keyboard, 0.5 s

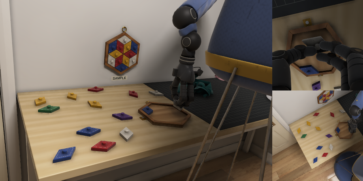R 221 358 886, -1 100 0, 28 1 -96, 2, tips 0 -14 158, 15 13 161, -15 8 159. Base. Camera 1216, 4 34 94, 99 -12 0

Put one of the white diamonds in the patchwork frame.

> d16 f13 s7 q2 x2
